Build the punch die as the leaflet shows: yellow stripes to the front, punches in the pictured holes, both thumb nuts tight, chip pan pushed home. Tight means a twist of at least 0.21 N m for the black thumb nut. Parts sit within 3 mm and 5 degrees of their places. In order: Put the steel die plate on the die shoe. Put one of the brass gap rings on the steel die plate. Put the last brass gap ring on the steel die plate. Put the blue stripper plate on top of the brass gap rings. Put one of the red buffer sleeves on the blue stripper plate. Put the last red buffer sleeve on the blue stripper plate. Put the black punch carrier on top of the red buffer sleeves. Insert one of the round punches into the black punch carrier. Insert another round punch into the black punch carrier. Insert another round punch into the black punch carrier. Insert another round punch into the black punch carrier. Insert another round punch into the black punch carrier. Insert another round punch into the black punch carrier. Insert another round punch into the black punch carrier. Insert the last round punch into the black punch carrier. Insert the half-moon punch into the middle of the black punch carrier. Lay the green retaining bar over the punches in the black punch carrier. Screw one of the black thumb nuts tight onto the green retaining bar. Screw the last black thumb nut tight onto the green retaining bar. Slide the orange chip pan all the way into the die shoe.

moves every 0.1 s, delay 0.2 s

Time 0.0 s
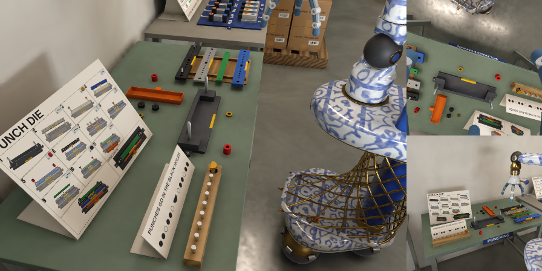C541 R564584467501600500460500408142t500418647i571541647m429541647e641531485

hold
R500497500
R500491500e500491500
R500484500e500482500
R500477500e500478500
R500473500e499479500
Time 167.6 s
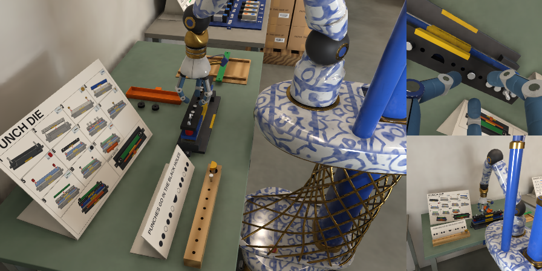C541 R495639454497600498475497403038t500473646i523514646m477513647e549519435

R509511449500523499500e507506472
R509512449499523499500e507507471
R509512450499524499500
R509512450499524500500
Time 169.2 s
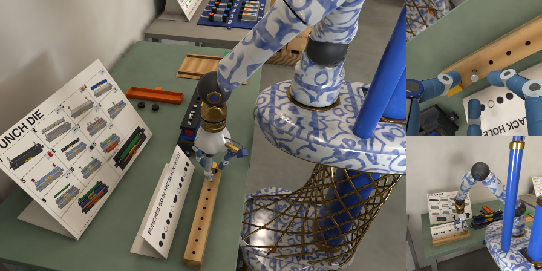C541 R506654394501600500405500470039t500473646i524514646m476514647e562533397

R500511500
R500513500t500504500i496498500m505497500
R500511500t500504500i496498500m505497500
R500508500t500504500i496498500m505497500
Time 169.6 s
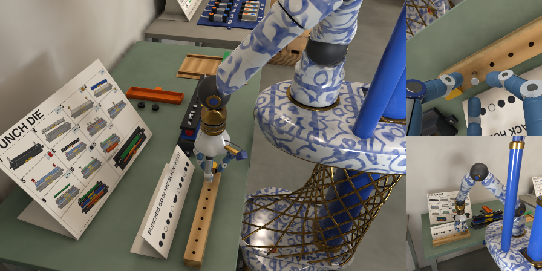C541 R506657394501600500405500470031t500477646i521512646m480512647e561535396

Rt500504500i496498500m505497500
Rt500504500i496498500m505497500
Rt500504500i496497500m505497499
Rt500504500i496497500m505497499
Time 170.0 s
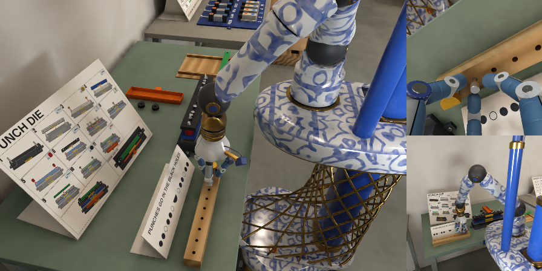C541 R506661394501600500405500470021t500481646i517510646m485508647e559537395

Rt500504500i496497500m505497500
Rt500504500i496498500m504498500
Rt500505500i499500500m500501500
R500498500t500503498i495498497m504498497
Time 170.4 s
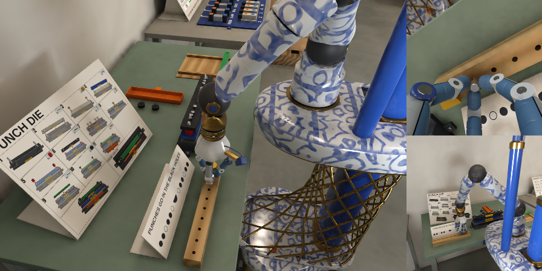C541 R506661394500600499405500470010t500486646i513507647m490505647e559537395

R500489500t500506496i490494494m510494493
R500478500t500508495i486491491m514491491
R500470501t500507497i489493494m511493494e516486509
R499465503500498500500t500507496m511494494e517484512
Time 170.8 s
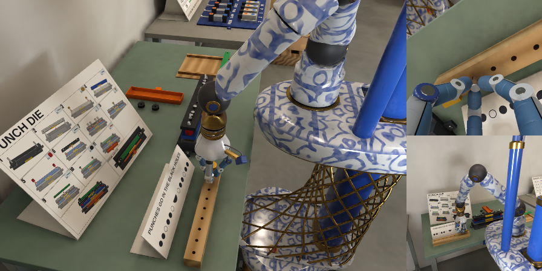C541 R506659394501600499405500470008t500488646i512507646m491505646e560536396

R497462514500493500500t500509495i488493493m512494493e513480520
R495463527501488500500t500510495i486493492m514493492
R493474541501483500500t500510495i485492491m514492491
R492486549501479500500
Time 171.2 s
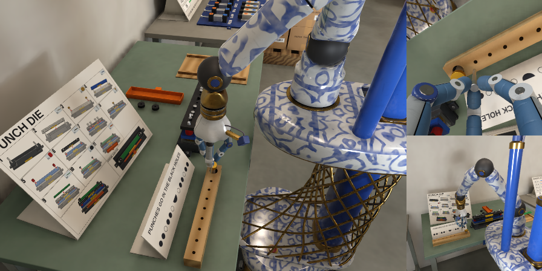C541 R506644396500600499406500465007t500488646i511506646m492504646e566528402

R491491552501477500500
R491492553501476499500e488490527
R492493554501476499500e489493524
R492493553501477500500e489494524
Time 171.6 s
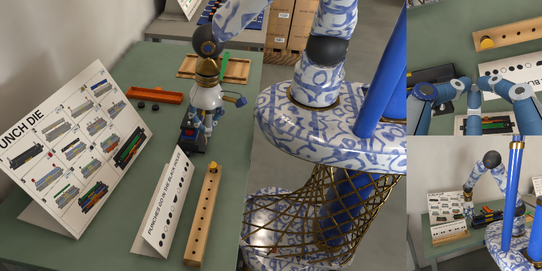C541 R503636416500600499421499439006t500488646i511506646m492504646e564520417

R491493554501477500500e489496524
R491493554501476500500e488498522
R492494553501476500500e488499520
R492496550501478500500
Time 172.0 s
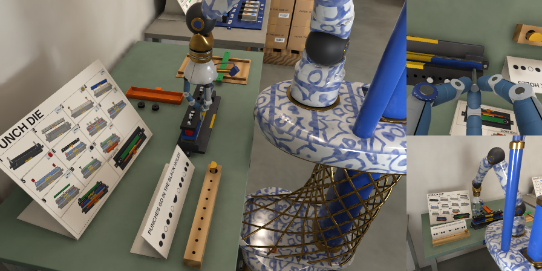C541 R499633439500600498447499415006t500488646i511506646m492504646e559517428

R494506536501485500500
R497516519501492500500
R499512507
R500504502
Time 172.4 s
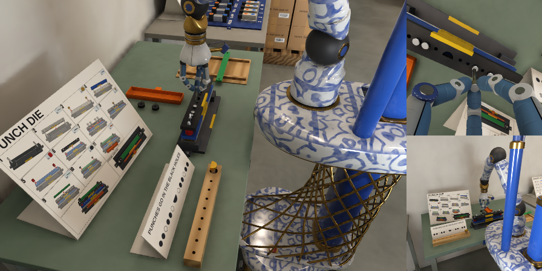C541 R496632459500600498476498403006t500488646i511506646m492504646e552518436

hold
hold
R499500499501499498500
R498501499501499496500
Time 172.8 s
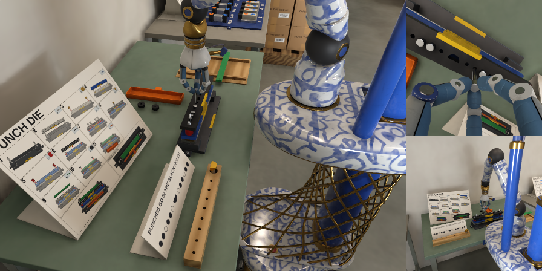C541 R495636461500600499478499402006t500488646i511506646m492504646e549519436

R498503499
R499504500
R501505501
R501506500
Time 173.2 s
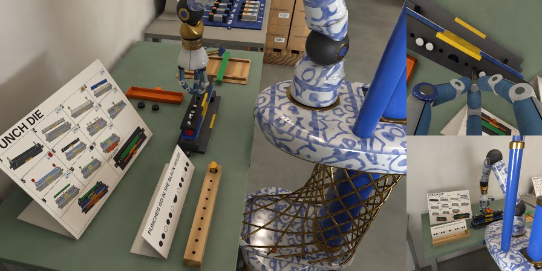C541 R495636460504600500479501402006t500488646i511506646m492504646e547520434

R500504500
hold
R500500500
hold
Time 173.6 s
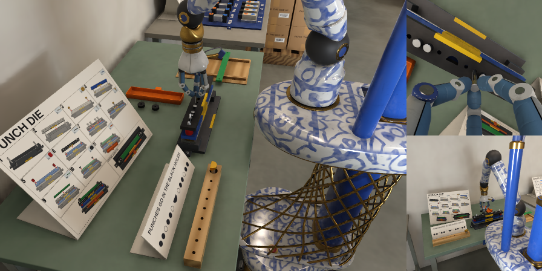C541 R495639461504600500479501402006t500488646i511506646m492504646e546521434

R500502500
R500510500
R501518500
R500520501500500501500
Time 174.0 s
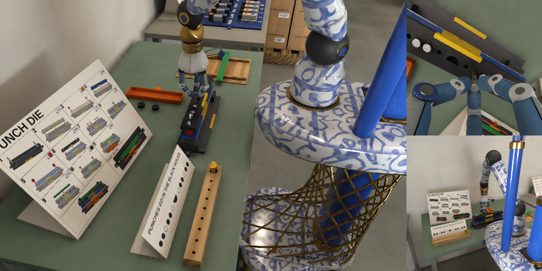C541 R495639461504600500479501402006t500488646i511506646m492504646e545521434

R500517500e489508497
R501509500
hold
R500500500
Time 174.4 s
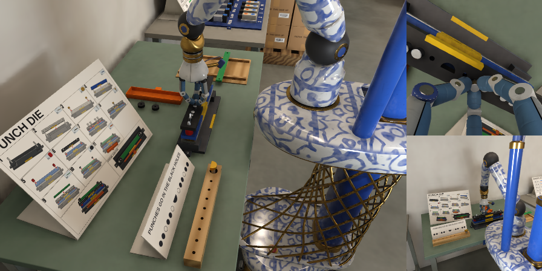C541 R495647461503600500479500402006t500488646i511506646m492504646e540525433

hold
Rt500508496i489494494m510494494
Rt500503499i496498498m504498498
R500501500t500499500i501500500m499500500
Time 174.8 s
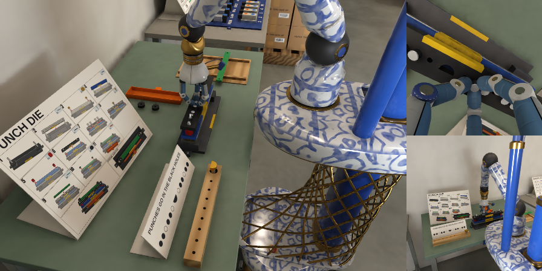C541 R495648461503600500479500402006t500488646i511506646m492504646e540525433

R500501500t500499500i501501500m499501500
Rt500498500i501501500m499501500
Rt500498500i502501500m498501500
Rt500494500i505503500m493504500
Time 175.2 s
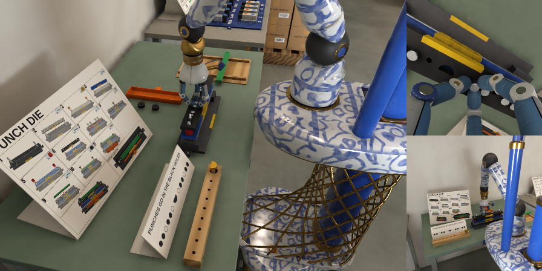C541 R495648461503600500479500402010t500486646i513507647m491505646e539525433

Rt500489500i509506500m487507500
R500498500t500484500i513508500m484509500
R500488500t500488500
R501476498
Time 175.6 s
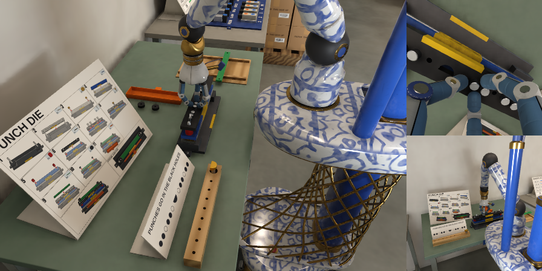C541 R495648461503600500479500402021t500480646i517510646m485508646e540525433

R503471488500503500500
R506473475500507500500
R508487463500510500500
R510502455500512500500
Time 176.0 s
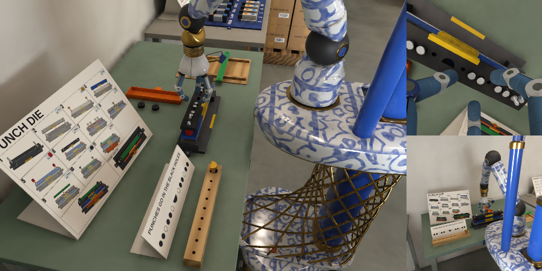C541 R495640459502600500477500403046t500469646i527516646m473515646e547521433

R511509452500512501500e512501479
R512510452500512501500e512503477
R512510451499513501500e511504478
R512510452499513500500
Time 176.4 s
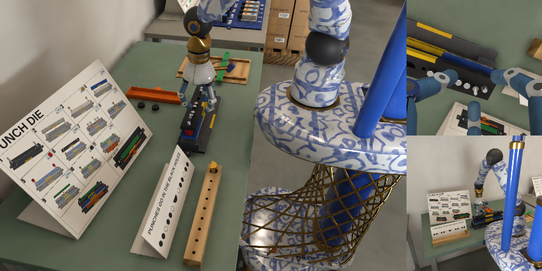C541 R500638440502600500461501408047t500469646i527516646m473515646e555519427

R512510453499512500500
R511511452499512501500
R510515457499511501500
R509520463499509501500
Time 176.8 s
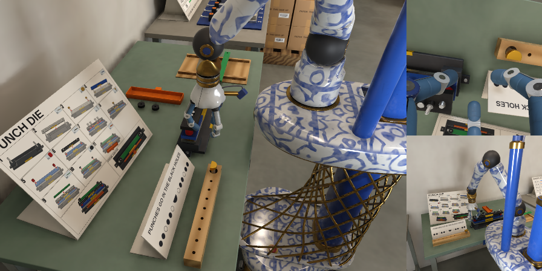C541 R505643419501600500444501417047t500469646i527516646m473515646e560521417

R506523477499506500500e496514479
R503522491e491513486
R500514499
hold
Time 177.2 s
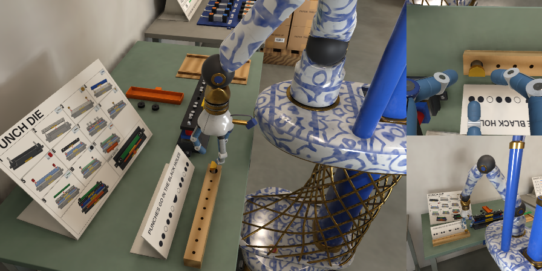C541 R509651404500600500433501426047t500469646i527516646m473515646e561527406

hold
hold
R500503500t500502500i498499500m502499500
R501507500500501501500t500504500i496498500m504498500
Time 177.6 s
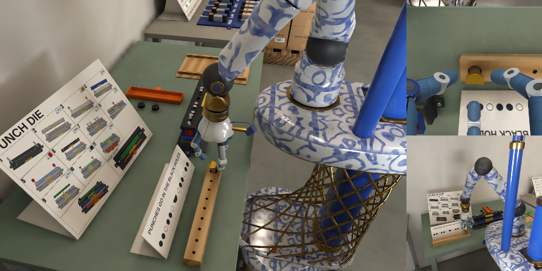C541 R509654403501600500433500426047t500469646i527516646m473515646e559528405

R501511500
R500512500t500504500i496497500m504498500
R500510500t500504500i496497500m504498500
R500507500t500504500i496497500m504498500
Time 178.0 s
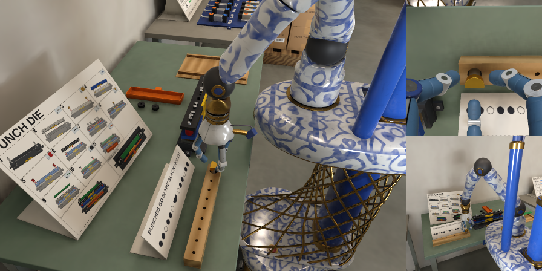C541 R509657403500600500432500427040t500472646i525514646m476514646e558530404

R500504500499500500500t500504500i496498500m504498500
Rt500504500i496498500m504498500
Rt500504500i496498500m504498500
Rt500504500i496498500m504498500
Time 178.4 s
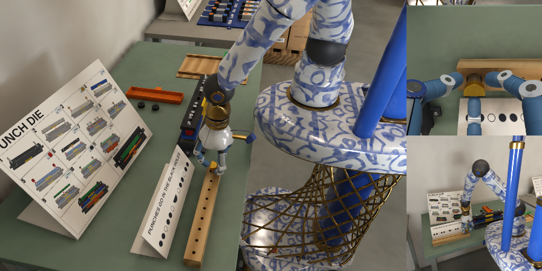C541 R509661403500600499432499427031t500476646i520511647m480512646e555531403

Rt500504500i496498500m504498500
Rt500504500i496498500m504498500
Rt500504500i496497500m504497500
R500498500t500502500i499500500m500499500
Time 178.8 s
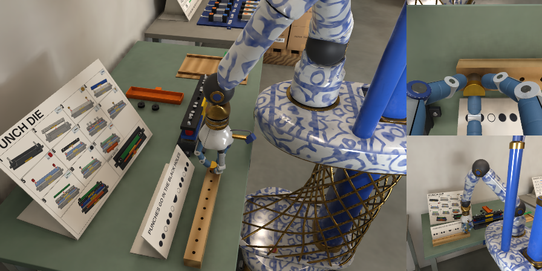C541 R509661403500600499432499426021t500481646i516509647m484509646e555531403

R500489500t500502499i496497498m504497498
R500478501t500505498i492496496m508496496
R500469502i493496496
R499466506t500506497i492496496m508496496e520484512
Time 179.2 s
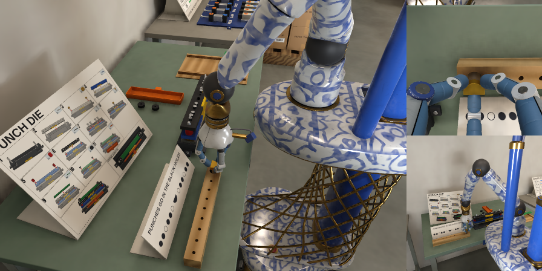C541 R509659403500600499432499426018t500483647i515508647m485509647e556530404

R496471522t500505498
R493477539
R491482549
R491484551
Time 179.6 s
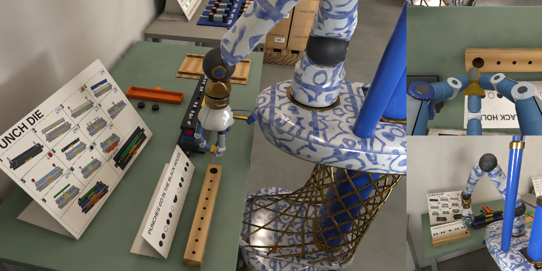C541 R508646407499600498432499426016t500484646i514508646m486508647e563523411

R492486551e496493520
R492486551
R491486552
R491486552
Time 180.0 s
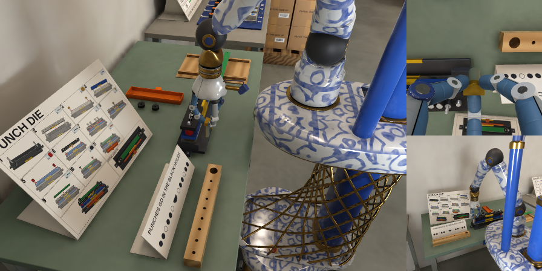C541 R505638429500600498432498426016t500484646i514507646m486508647e561518422

R492486551502500499500
R492487551
R492491549i493497497m508495496e485503509
R493499544e481506506
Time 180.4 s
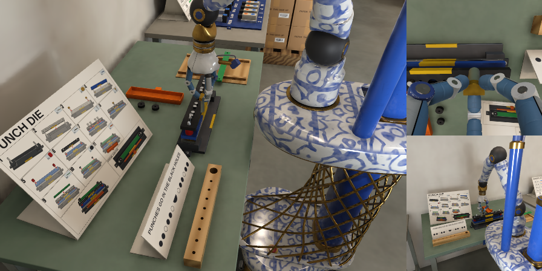C541 R501632451500600498432499426016t500484646i514507646m486508647e558516431

R495510529e479509503
R498518513
R500514504
hold
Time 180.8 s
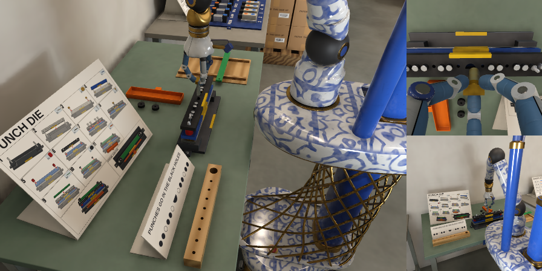C541 R498632469500600498432499426016t500484646i514507646m486508647e550519435

hold
hold
R499501500500499500500
R499502499
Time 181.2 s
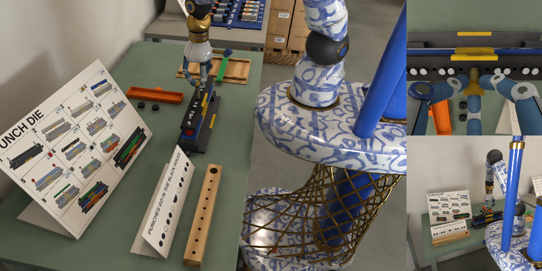C541 R498636470500600499432499426016t500484646i514507646m486508647e547520435

R499504499501499500500
R500505500
R501504500500500500500
hold
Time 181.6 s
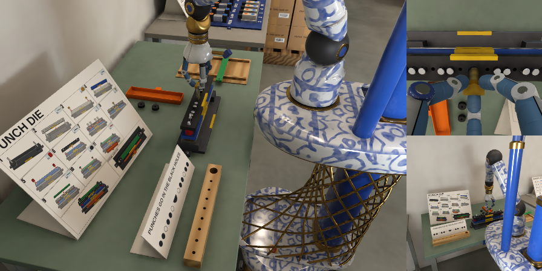C541 R497637470500600500433500426016t500484646i514507646m486508647e547521434

Rt500506497i493498497
hold
R499501500
R500510500
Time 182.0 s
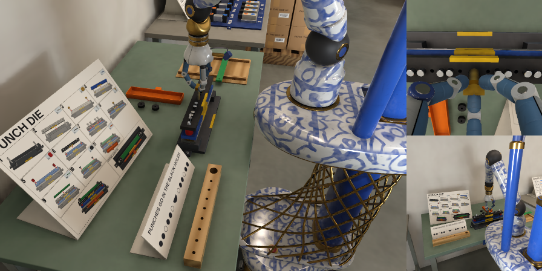C541 R498638470500600500433500425016t500484646i514508646m486508647e546521434

R500519500500500501500
R500521500
R501517500
R501510500
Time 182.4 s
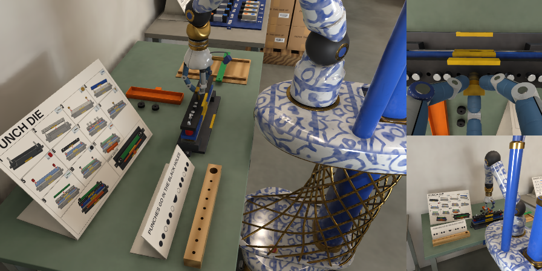C541 R497643470500600500433500426016t500484646i513508646m486508647e543523435

hold
hold
hold
R500501500t500502499i496499499m504498498
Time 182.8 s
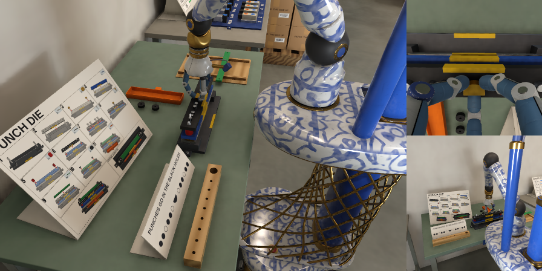C541 R498648470499600500433499426016t500484646i513508646m486508647e539525435

Rt500499500i499500500m501500500
R500501500i501500500m499500500
Rt500499500i501501500m499501500
Rt500498500i502501500m498501500
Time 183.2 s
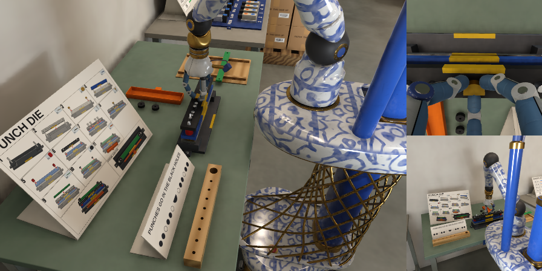C541 R498648470499600500433499426017t500483646i514508647m485509647e539525435

Rt500497500i503502500m498501500
Rt500491500i509505500m493504500
R500497500t500487500i513507499m489507499
R500486500t500483500i515509499m485509499e509495497
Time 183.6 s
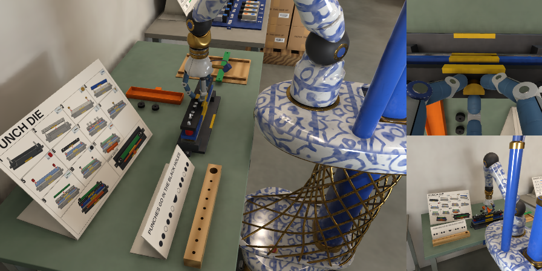C541 R498648470499600500433499426022t500481646i516509647m483510647e539525435

R501474503500501500500t500487500i513507500m487507500e516490497
R504470516500505500500t500492500e517489504
R508473530500510500500m496502500e512492511
R511487542500514499500e499498514
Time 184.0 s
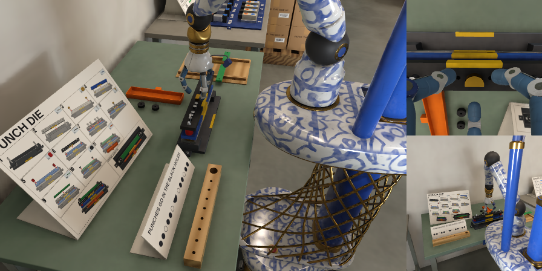C541 R498642470499600500433499426054t500464646i530518646m470518646e543522435

R514500550500516499500e485505517
R514506553500517499500e479509519
R515506553500517500500e479511522
R515506553500517500500e479512524
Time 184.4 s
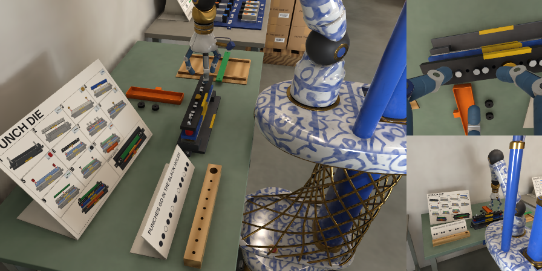C541 R502636487499600499420499440062t500461646i534519647m466519647e543521441

R515506553501517500500e479514527
R515507552501517499500e480516529
R515507552501517500500e482517531
R515506552501517500500e484519533
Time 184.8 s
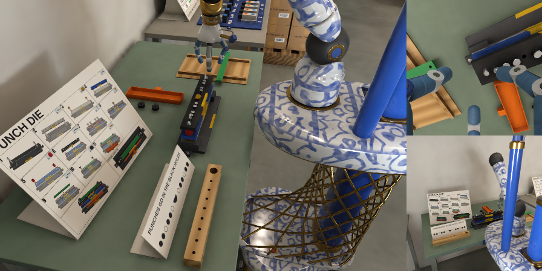C541 R508638510499600499407499463062t500461646i534519647m466519646e534527452

R515506552501517500500e486520534
R514506552501517500500e488522536
R514507551501517500500e491523537
R514510549501516500500e494525538
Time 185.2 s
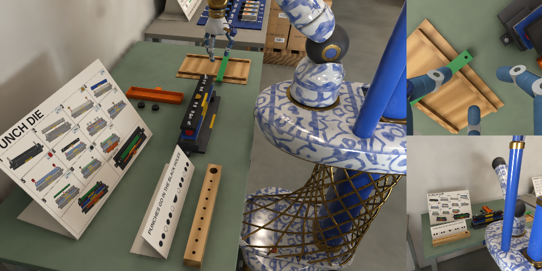C541 R515641534500600499401500489062t500461646i534519647m466519646e526535467

R513515545501515500500e496526537
R510524536501512501500e496527532
R506532525501508501500
R503532513
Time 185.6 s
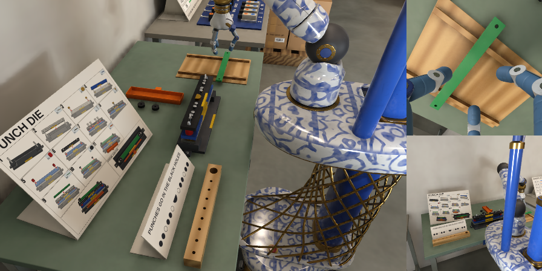C541 R521646555501600499401501513062t500461646i534519647m466519646e523547484

R501527504501502500500
R500515500
hold
R500500499
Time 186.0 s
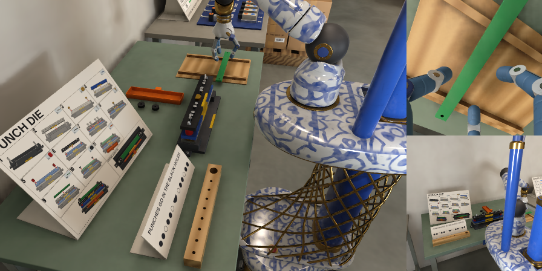C541 R523659563500600499402501521062t500461646i534519647m466519646e521556493

hold
hold
hold
R500504502
